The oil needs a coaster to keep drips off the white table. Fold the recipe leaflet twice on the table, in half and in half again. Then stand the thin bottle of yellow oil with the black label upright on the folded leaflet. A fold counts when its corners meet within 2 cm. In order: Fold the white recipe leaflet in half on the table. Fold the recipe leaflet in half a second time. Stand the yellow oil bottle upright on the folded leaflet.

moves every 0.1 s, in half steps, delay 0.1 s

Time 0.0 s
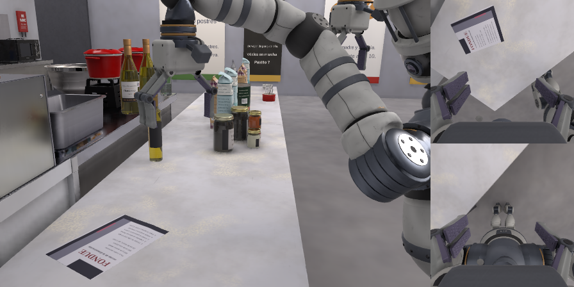C516 R577518473500600500580500560120e633490495 L483537420500600500580500560120e545498440

hold
L484524500500496500500
L458564502500490500500
L436596500500484500500
L428608500500482500500e438550507
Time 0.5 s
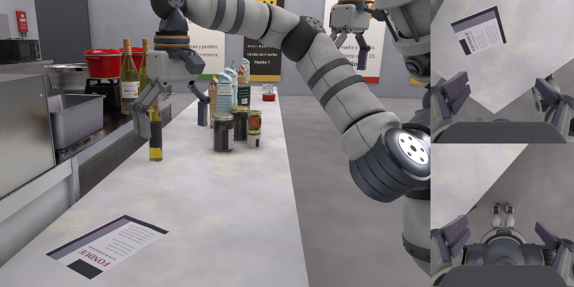C516 R577518473500600500580500560120e633490495 L478544420500600500578500563120e542500440

L427608502500482502500e435558506
L427606502500482502500e437562503
L428602507501484502500
L428598509501484502500
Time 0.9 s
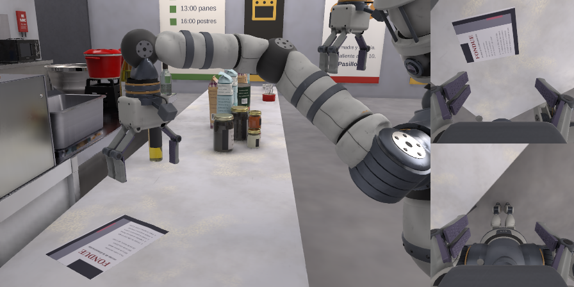C516 R577518473500600500580500560120e633490495 L465564421501600499570500572120e530510441

L429596513501484502500
L430590515500484502500
L436582517501486502500
Re498500500 L440574516501488502500e453562474
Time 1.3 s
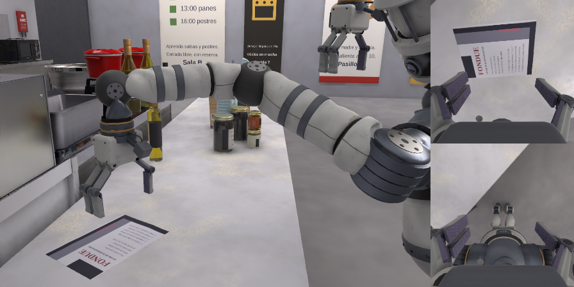C516 R576518473500600500580500560120e633490495 L452581423501600499562500578120e518521437

L453558513501490504500
L469538509
L484516506
hold
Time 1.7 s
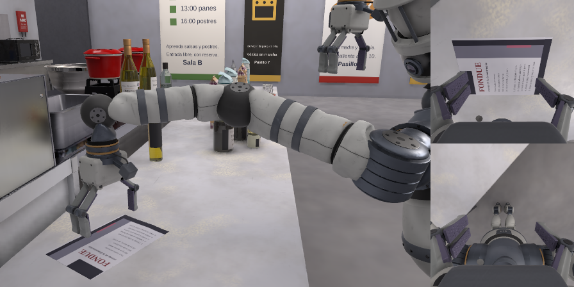C516 R576518473500600500580500560120e633490495 L444591425500600499558500582120e511531433

hold
L500502500
hold
L500506500
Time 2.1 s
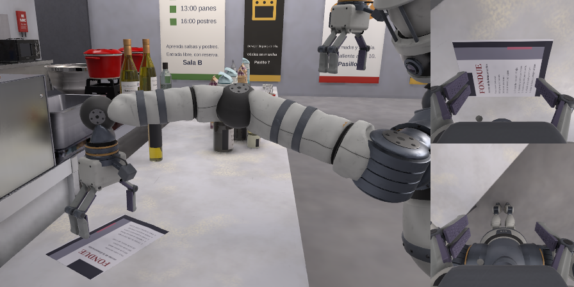C516 R577518473500600500580500560120e633490495 L443592425500600500558500582120e511531432

L500524500
L500544500500498500500
L500556500
L500550500
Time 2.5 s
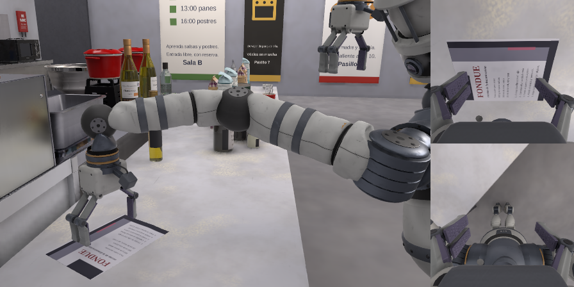C516 R577518473500600500580500560120e633490495 L443597425500600500557500582120e511533433

L500538500
L500524500
L500512500
hold
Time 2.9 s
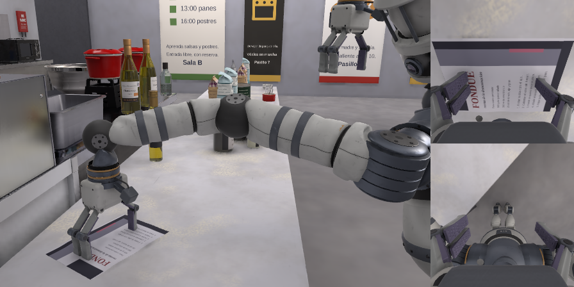C516 R577518473500600500580500560120e633490495 L443603425500600500557500582120e510537433

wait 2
L500506500500500500490
L498504500500500500490
L498504500500500500490
hold
L500502500
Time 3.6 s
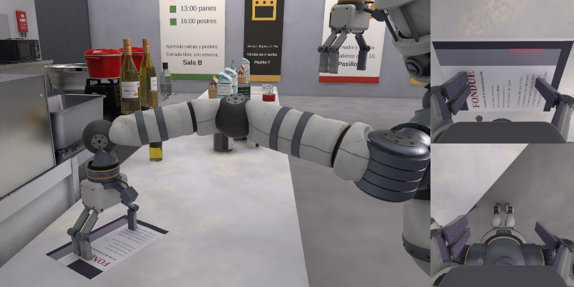C516 R577518473500600500580500560120e633490495 L443603425500600500557500582120e510537433

L500506500500500500490
L500508500500500500490
L500510500500500498490
L500510500500500498490
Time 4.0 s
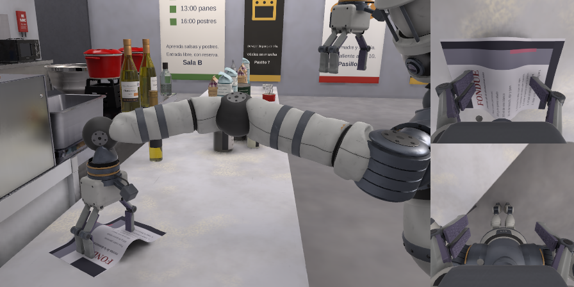C516 R577518473500600500580500560120e633490495 L443602425499600500557500582103e510536433

L498510500500500498490
L500510500500500500490
L500510500500500500490
L500508500500500498490
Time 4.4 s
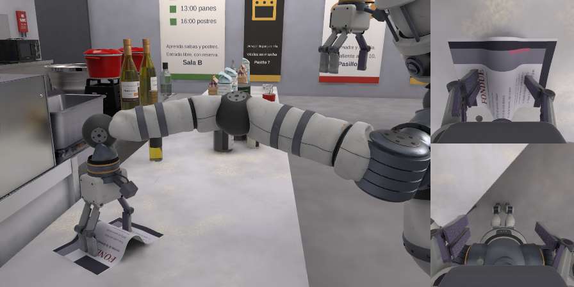C516 R577518473500600500580500560120e633490495 L443600425500600500557501582086e510535433

L499508498500500498490
L498508500500500498490
L500508500502500500490
L500508500500500500490
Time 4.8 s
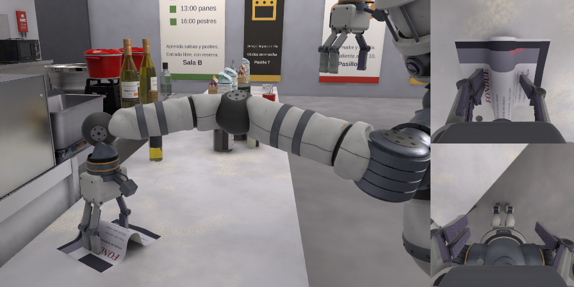C516 R577518473500600500580500560120e633490495 L443599425500600500557500582068e510535433

L498506500
hold
L498506500
hold
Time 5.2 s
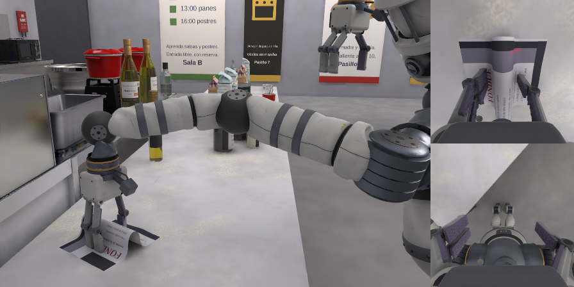C516 R577518473500600500580500560120e633490495 L443599425500600500557500582059e510535433

L498506500500500500500
hold
L498506500500500500490
L500502500500500500490
L500492500500500500490
L500476500
L500458500500500500490
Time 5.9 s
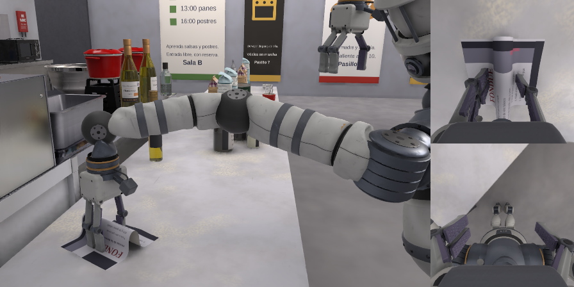C516 R577518473500600500580500560120e633490495 L443599425500600500557500582048e510534433

L502446500502500499490
L506444501505500497490
L514454503508498494490
L523470506513498491490
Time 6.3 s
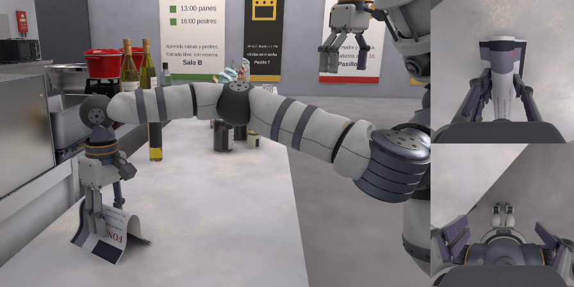C516 R577518473500600500580500560120e633490495 L444590426501600501557498582038e511529431

L529484509517496488490
L528494511520496486490
L527500509517496488490e499494496
L527502509517498488490
